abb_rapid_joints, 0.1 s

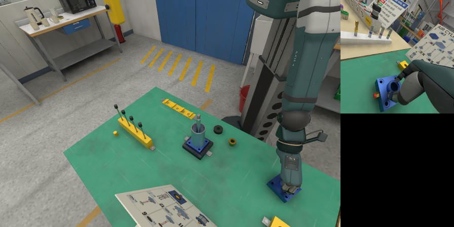R joints -78 92 62 -12 14, 175 637 45, -14 6 -99, 40 92 0, 17, tips 15 23 124, 15 66 125, 7 44 68. Torso joints 937. Base. Camera 514 822 645, 5 -69 -72, -99 4 -11
MoveAbsJ [-77.7,91.9,62.1,-11.7,14.3], vmax, fine, tool0;
g_MoveTo 17.1;
Set_thumb [15.1,23.1,124.3];
Set_index [14.9,66.3,125.1];
Set_middle [6.5,44.0,67.9];
Set_torso [937.0];
Set_base [0.0,0.0,0.0];

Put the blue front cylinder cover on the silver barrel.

MoveAbsJ [-77.7,90.8,63.4,-12.0,14.4], vmax, fine, tool0;
g_MoveTo 2.6;
Set_thumb [18.1,55.7,113.1];
Set_index [20.5,35.7,112.3];
Set_middle [6.5,44.0,64.9];
Set_base [-0.2,0.0,0.0];
